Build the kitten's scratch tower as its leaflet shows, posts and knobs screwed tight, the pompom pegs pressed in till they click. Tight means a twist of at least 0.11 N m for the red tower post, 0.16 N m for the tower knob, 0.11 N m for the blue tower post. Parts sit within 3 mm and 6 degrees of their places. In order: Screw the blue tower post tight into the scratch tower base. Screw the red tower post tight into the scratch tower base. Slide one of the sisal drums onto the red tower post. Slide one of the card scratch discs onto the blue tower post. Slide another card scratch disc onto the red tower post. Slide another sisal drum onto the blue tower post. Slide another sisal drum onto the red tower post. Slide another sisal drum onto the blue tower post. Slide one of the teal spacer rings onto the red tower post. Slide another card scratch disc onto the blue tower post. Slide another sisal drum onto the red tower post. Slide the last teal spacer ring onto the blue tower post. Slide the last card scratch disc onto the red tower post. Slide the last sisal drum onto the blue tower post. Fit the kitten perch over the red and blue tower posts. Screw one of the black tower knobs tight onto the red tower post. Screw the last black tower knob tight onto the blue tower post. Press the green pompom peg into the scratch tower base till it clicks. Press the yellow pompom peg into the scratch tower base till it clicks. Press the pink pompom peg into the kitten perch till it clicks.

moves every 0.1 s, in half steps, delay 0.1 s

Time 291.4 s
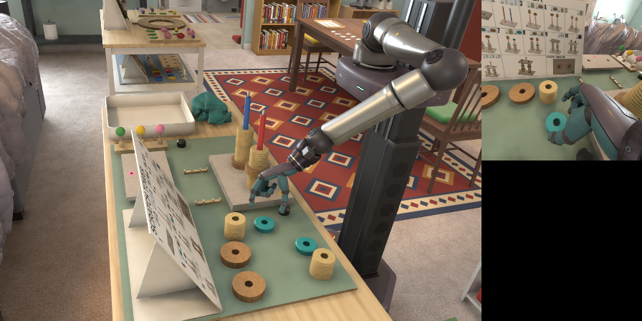C530 R531675478489588454402499522048t515504624i515589626m506543574r490540566l479539560e623569479

hold
hold
R501518502
R499538502
R499560502501498498500e497560503
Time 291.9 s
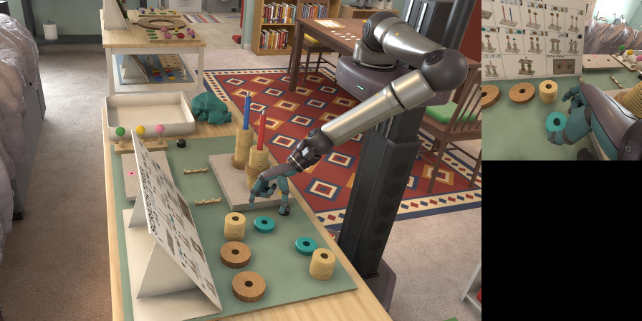C530 R531676478489588454402499522048t515504624i515589626m506543574r490540566l479539560e623569479

R500564500t500505500i500497500
R502560501
R501548502i500497500
R501530502t500504500i500497500
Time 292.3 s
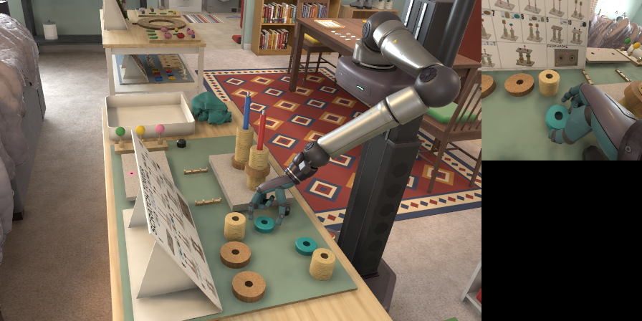C530 R531687478491589455402500521042t515508624i515587626m506543574r490540566l479539560e622579480

Rt500504500i500496500
Rt500504500
Rt500504500i500496500
Rt500499500i500496500
Rt500501500i500498500
Rt500507500i500494500m500500499r500500498l500500498
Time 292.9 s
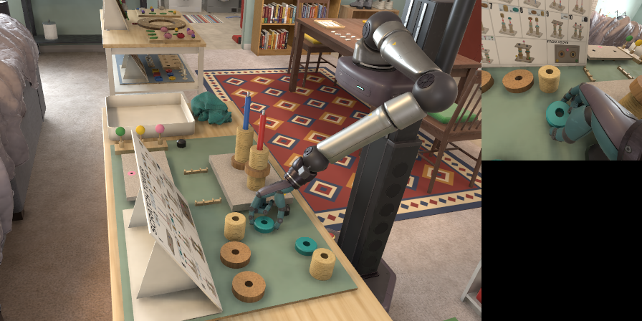C530 R531690478491589455402500521037t515511624i515583626m506543574r490540566l479539560e622583481

Rt501513499i501490499m500500497r500500497l501500497
Rt501513499i501489499
R501494502t501514498i501487498m500500497r500500497l501501497
R501472502i501486498m500500497r500500497
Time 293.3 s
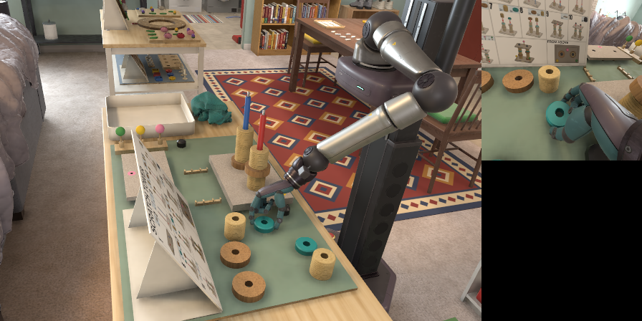C530 R531690478491589455402500521035t515513625i515581626m506544571r490540563l479539557e622583481

R501444502498502501500m500500497l500500498e510454494
R499410502i501487499m500500497r500500497l500500498e508420492
R502388501
R502372501m500500497r500501497l500501498
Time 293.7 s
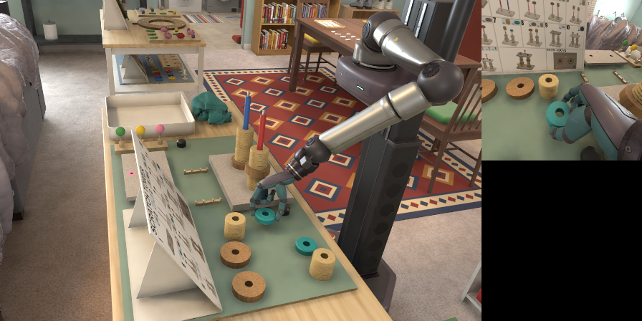C530 R530680478490588454402500522035t515513624i515581625m507544567r490540560l479540554e623576480

R501368502e496364507
R499368504e500362516
R501370504m500501498r499501498l500501498e499362527
R501368504e498360539
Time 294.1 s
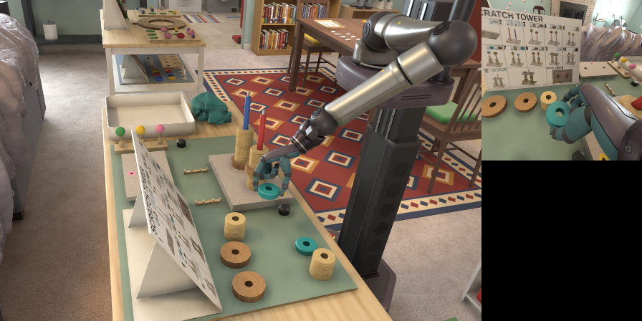C530 R530657478489588454402500522034t515513624i515581625m507544565r490541558l479541553e622554481

R499370512e497358549
R496376530500502500500m500501499r500502499e495366557
R494384552500506500500e494376562
R492396575500512500500e493390564
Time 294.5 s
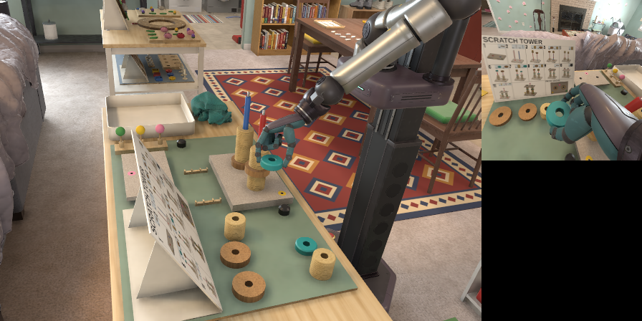C530 R530635481489588454403500522035t515513624i515581625m507545563r490542556l478541551e622530488

R490408591500514500500e491404566
R490416601500516500500e488412569
R489420605500516500500e486416575
R488420607500516500500e488418582
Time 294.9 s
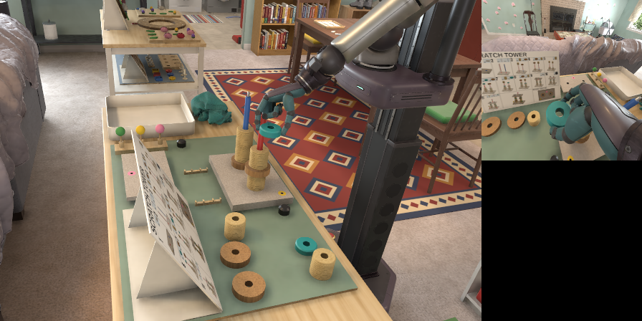C530 R528619496485588455405500530035t515513624i515581625m506545563r490543556l478541551e620512500

R487424604500514500500
R488442600500514500500
R490466591500514500500
R494502562
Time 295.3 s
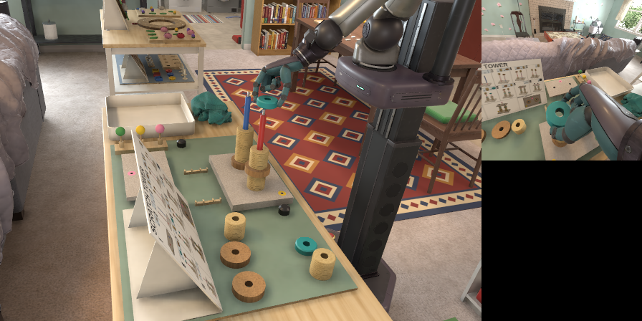C530 R526608513482588456408500538035t515513624i515581625m506545563r490543556l478541551e618498514

R496528532
R499532510
hold
hold
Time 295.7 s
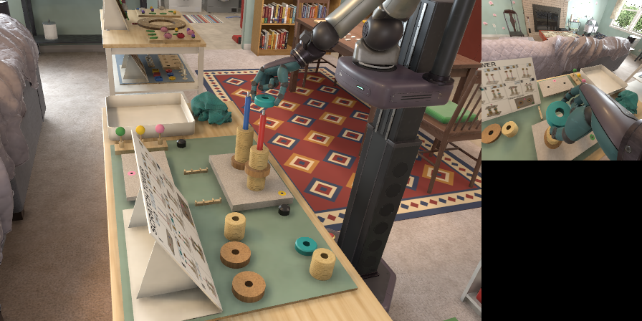C530 R525611519480588457409500541035t515513624i515581625m506545563r490543556l478541551e614499512

hold
Rt499513499
hold
R499506502
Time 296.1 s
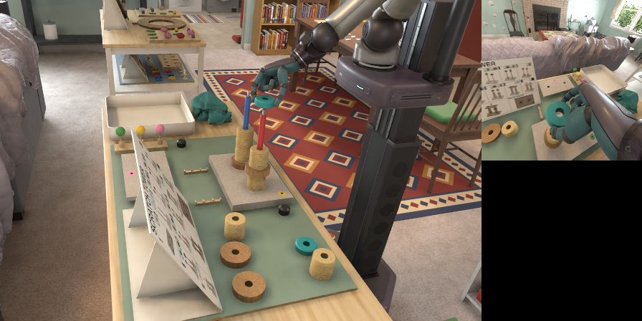C530 R525611519480588457409500541035t515513624i515581625m506545563r490543556l478541551e613500511

R501518502
R501528502e490536460
R501534502
R501534502t502514499
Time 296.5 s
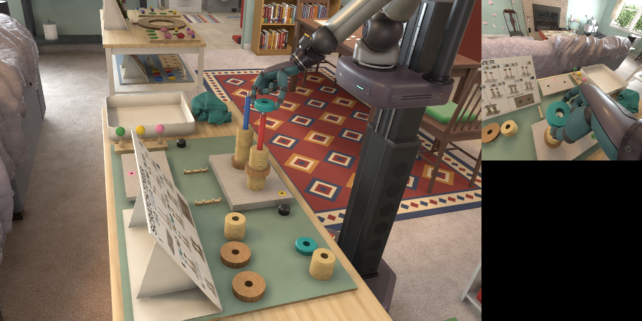C530 R525615519480588457409500541035t514513624i515581625m506545563r490543556l478541551e612502508

R501534502
R501536504
R501536504
R501546504
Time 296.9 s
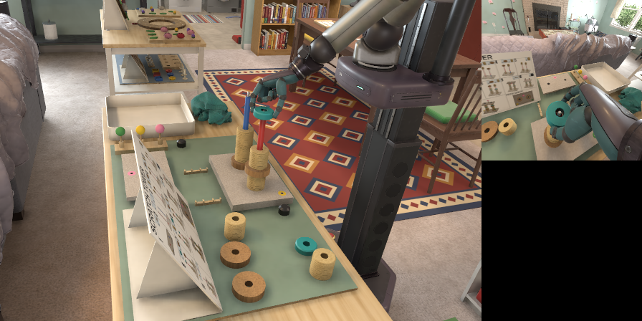C530 R525621519480588457409500541035t515513625i515582625m506545563r490543556l478541551e610510501

R501562502e480580445
R501580502e476604434
R501594502e474622435
R501590502e477614446
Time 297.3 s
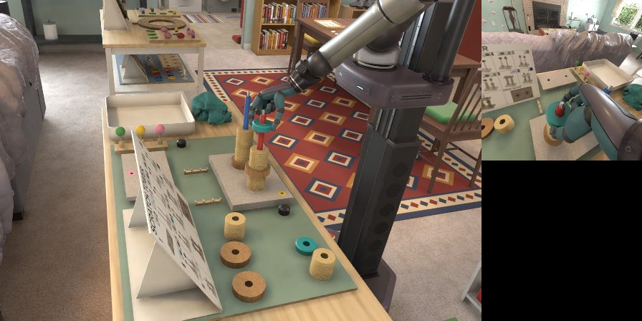C530 R525632519480588457409500541035t515513625i515582625m506545563r490543556l478541551e606522492

R503574505
R501552504
R503538505
R501526502
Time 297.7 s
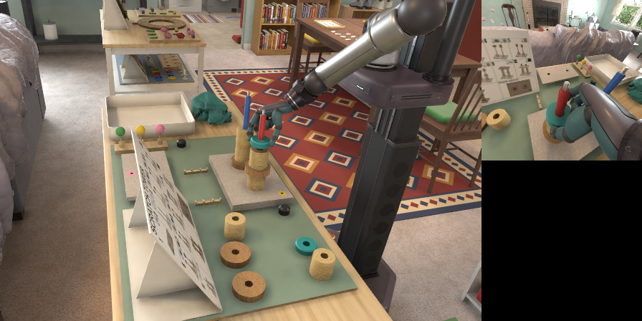C530 R525645519480588457409500541035t515513625i515582625m506545563r490543556l478541551e602539484

hold
R501504502
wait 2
Rt500507499i501493499
Rt499500500i500499500
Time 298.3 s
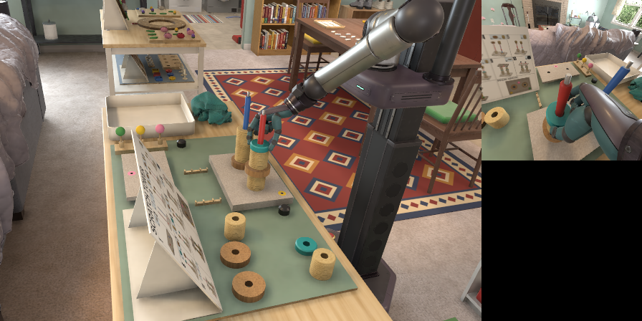C530 R525647519480588457409500541035t515513625i515582625m506545563r490543556l478541551e601543483

Rt500498500i500502500
R501494502t500496500i500504500
R501472502t500491500i500508500m500499503r500499502l500499501
R501444502t500496500i500503500m500499505l501498502e515436521
R501408502t500487500i500512500m500498507r500498506l501498505e527396540
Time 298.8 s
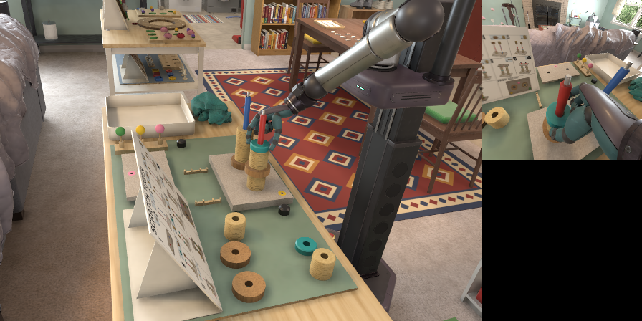C530 R525646519480588457409500541042t515509625i515586625m506545563r490543556l478541551e601541484

R501384502t500488500i500510500m500499507r500499504e535364563
R501370502i500509500m500500505e543344588
R501368502m500500504r500498503l500500502e549340610
R501368502r500498503e557346633
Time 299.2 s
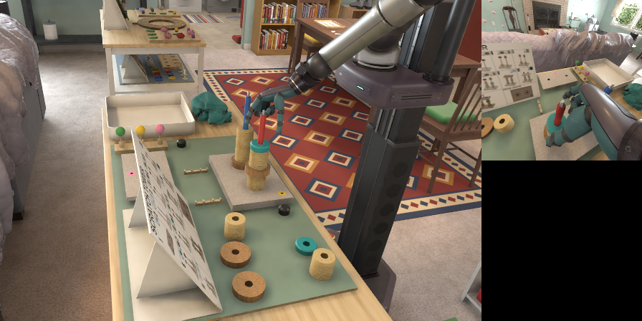C530 R525628519480588457409500541062t515494625i515599625m506543572r490541561l479539556e606520493

R501372498r500499503l500500502e560360648
R499394481500494500500t500501500r500500502e551394636
R497424458498488499500l500500502e533432600
R493480432500478500500r500501501e502484525
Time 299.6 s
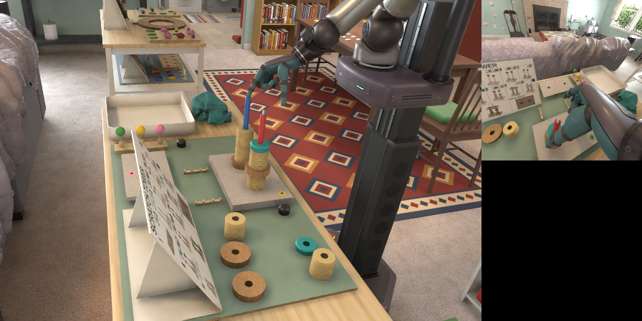C530 R525607518481588457409500541062t515494625i515599626m506543574r490539564l478539558e616495517

R490528413500470500500r500501501
R489566402500468500500
R490578398498466499500
R492582398498468499500e461582405
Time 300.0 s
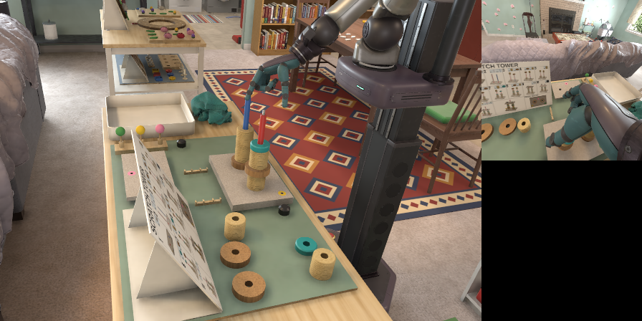C530 R524608504487588455404500526062t515495625i515599626m506543574r490540566l478539559e614496516

R493582401498466499500e464586412
R493582401500466500500
R491582400500466500500
R492580398498468499500
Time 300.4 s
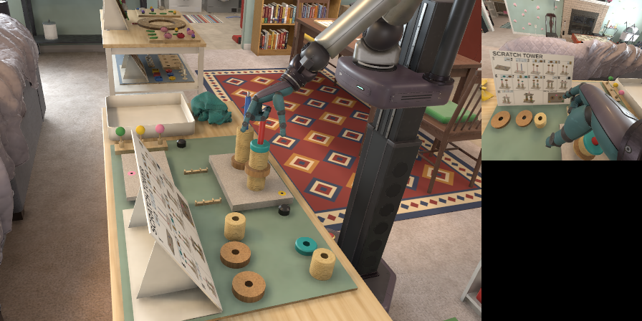C530 R523622486497588453400500507062t515495625i515599626m506543574r490540566l478539559e607510500

R492580398498468499500e466586448
R492580398498468499500
R492580398499468502500
R492580398499468502500
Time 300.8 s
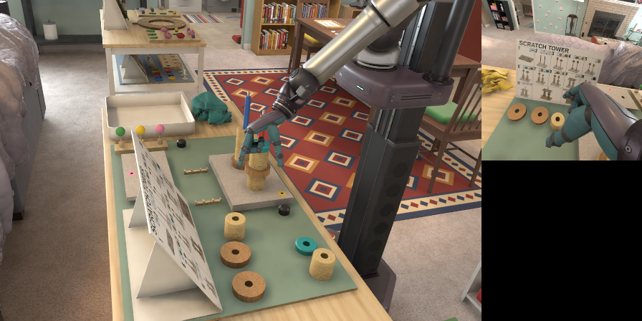C530 R521636468506588454401501487062t515495625i515599626m506543574r490540566l478539559e601524491

R492580398499468502500e460586471
R492580398498468499500e457586476
R490580398498468499500e458588480
R492580398498466499500e452588487
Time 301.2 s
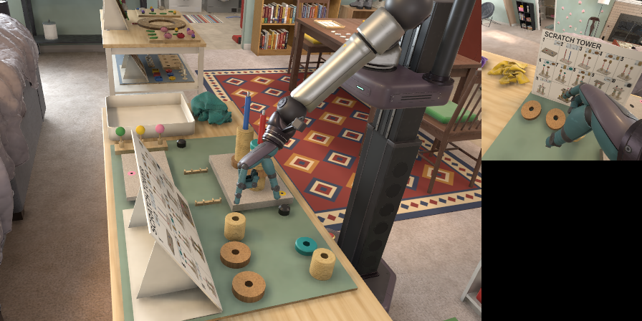C530 R520650450515588456405500469062t515495625i515599626m506543574r490540566l478539559e594538486

R492578398500468500500e448592492
R491576400499468502500
R493574403499470502500
R493562419499474502500
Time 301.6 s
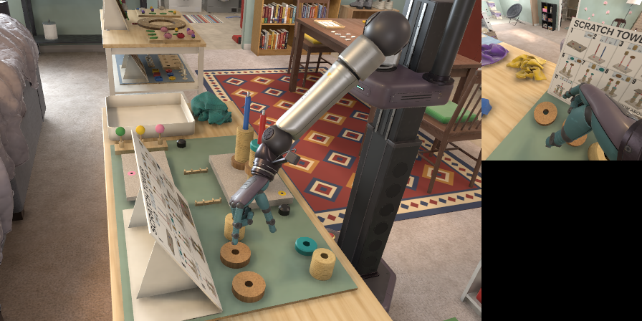C530 R519664432524588459413501450062t515495625i515599626m506543574r490540566l478539559e585554484

R494546438498480499500
R495524465
R498510485
R501500496499498502500
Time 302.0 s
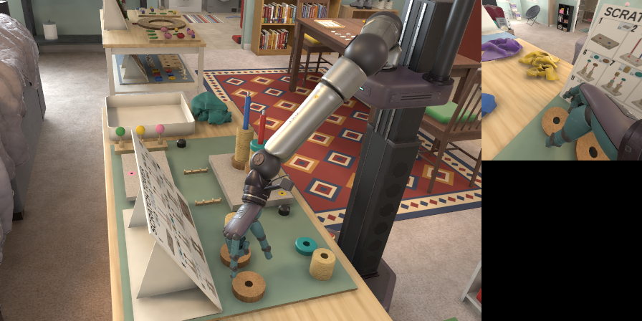C530 R518674421529588463421501439062t515495625i515599626m506543574r490540566l478539559e577566486

R501498502499500502500
hold
hold
hold
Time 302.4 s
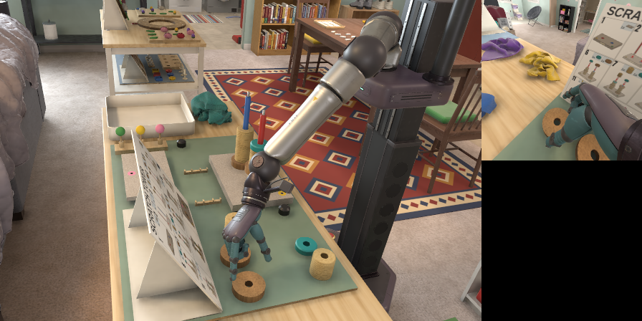C530 R518674420529588463421500439062t515495625i515599626m506543574r490540566l478539559e577566486

R502518501
R500540500e497544503
R499562502
R499566502t500504500i500496500
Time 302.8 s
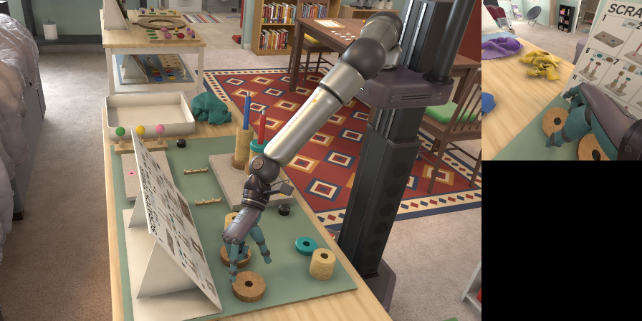C530 R518677420529588463421500439062t515495625i515599626m506543574r490540566l478539559e577569487

R499560502
R501548502i500496500
R501528502t500503500i500497500
R501512502t500503500i500496500
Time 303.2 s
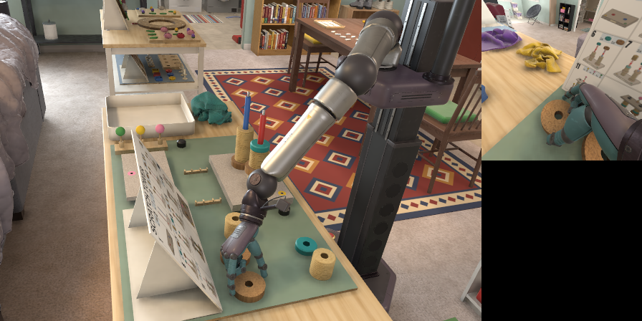C530 R517688420529588463421500439056t515499625i515595626m506543574r490540566l478539559e575579488

hold
Rt500503500i500497500
Rt500501500i500499500
Rt500505500i500495500m500500499r500500499l501500499
Rt500510501i500489501m500500497r500500497l501500497
Rt501512501i501488501
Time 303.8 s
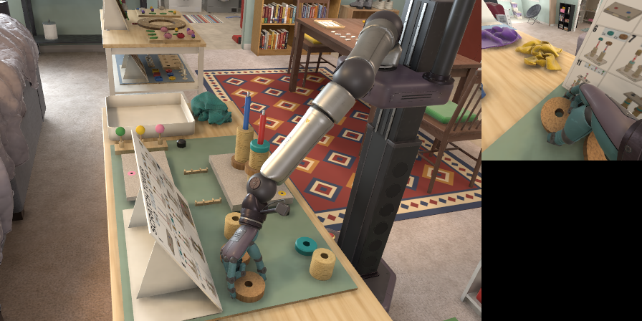C530 R517690420529588463421500439051t515501625i515591626m506543574r490540566l478539559e574581489

Rt501514500i501487500m500500497r500500497
R501494502m500500497r500500497l501501498
R501470502t500513500m500500497l501501498
R501440502501498502500m500500497r500500497l500501498
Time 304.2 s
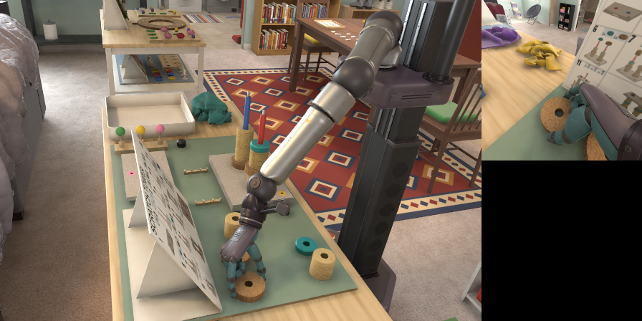C530 R517690420529588463421500439049t515503625i515590626m507543570r490540562l479539556e574581489

R501404502e524418481
R503382503m500500497r500501497l500500498
R503368503500500500500
R503364503m500500497r500501498l500501498e521390497
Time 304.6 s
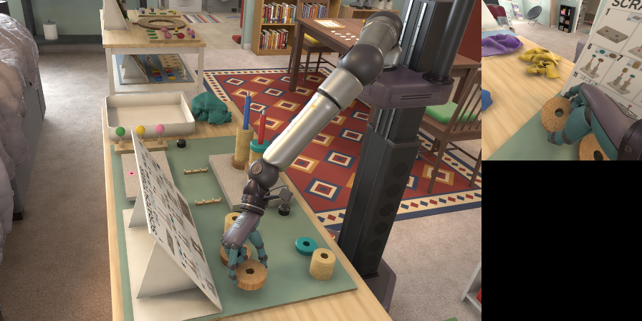C530 R517677420528589463421499439049t515503625i515590625m507543567r490540559l479540554e578569486

R501364504e524394504
R501364504t501512500m500501498r499501499l500501499e527398509
R501364511e525400515
R503368521e525400521
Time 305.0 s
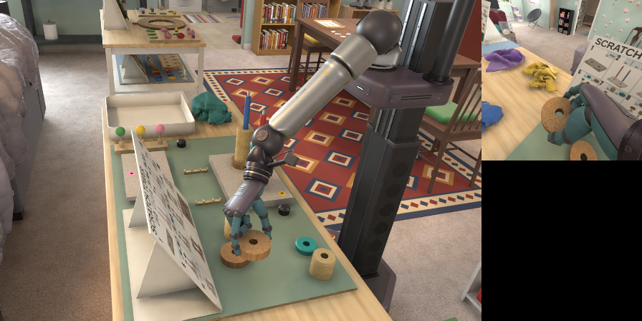C530 R517654420528589463421499439049t515503625i515590625m507544564r490541557l478541552e582550486

R500386554501508498500m500501499r500501499l500501499e529404524
R501408583501516498500
R501436612500522500500
R499454626500524500500
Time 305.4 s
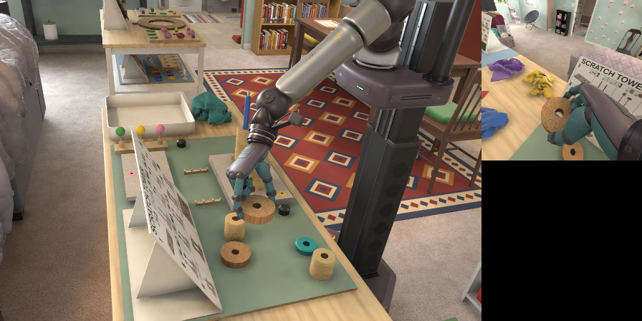C530 R517633427527588462418500442050t515502624i515590625m507545562r490542556l478542551e587533490

R500466632500526500500e524440527
R499468634500526500500e524448527
R501470635500526500500e522452527
R501470635500526500500e517454529
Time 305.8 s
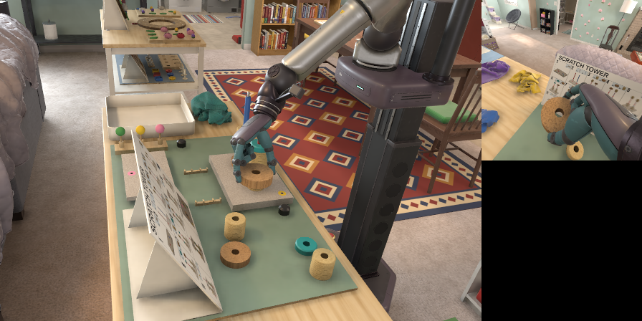C530 R517626448520588458411499455050t515502624i515590625m507545562r490543556l478542551e592521495

R499468634501526498500e513456528
R499468634501526498500e511458530
R499468634500524500500e506460533
R499470634500524500500e501462533
